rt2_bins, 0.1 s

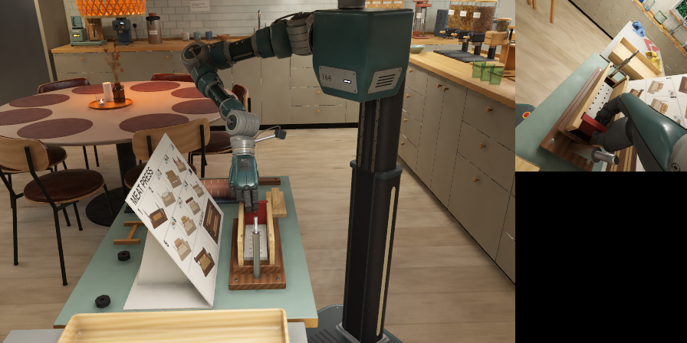R 341 -47 84, -8 -9 -99, 54 83 -12, 10, tips 15 33 124, 23 57 125, 6 57 125, -10 43 56, -22 42 51. Base. Camera 913 835 622, -52 -77 -38, -82 57 -2

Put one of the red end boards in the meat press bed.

0 128 128 129 128 128 128 223 128 127 128 128 129 128 128 129 128 128 128 128 128 128 128 128 128 128
